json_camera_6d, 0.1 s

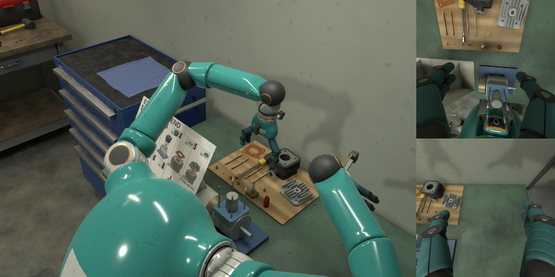R 365 135 1010, 49 28 83, 71 42 -56, 126, tips 0 -75 146, 12 74 147, -12 74 147. L 163 41 1216, -5 71 70, 63 57 -52, 111, tips 0 65 145, 12 -63 147, -12 -64 147. Base. Camera 1017, 0 -80 -60
{"right": {"position": [0.365, 0.135, 1.010], "rotation": [0.503, -0.864, -0.007, 0.712, 0.419, -0.564], "gripper": 0.126, "thumb": [0.000, -0.075, 0.146], "index": [0.012, 0.074, 0.147], "middle": [-0.012, 0.074, 0.147]}, "left": {"position": [0.163, 0.041, 1.216], "rotation": [0.771, -0.417, 0.480, 0.634, 0.568, -0.524], "gripper": 0.111, "thumb": [0.000, 0.065, 0.145], "index": [0.012, -0.063, 0.147], "middle": [-0.012, -0.064, 0.147]}, "base": [0.000, 0.000, 0.000]}

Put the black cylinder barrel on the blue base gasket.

{"right": {"position": [0.365, 0.135, 1.010], "rotation": [0.505, -0.863, -0.006, 0.712, 0.420, -0.562], "gripper": 0.126, "thumb": [0.000, -0.075, 0.146], "index": [0.012, 0.074, 0.147], "middle": [-0.012, 0.074, 0.147]}, "left": {"position": [0.194, 0.035, 1.260], "rotation": [0.777, -0.430, 0.459, 0.626, 0.602, -0.496], "gripper": 0.110, "thumb": [0.000, 0.065, 0.145], "index": [0.012, -0.063, 0.147], "middle": [-0.012, -0.063, 0.147]}, "base": [0.000, 0.000, 0.000]}
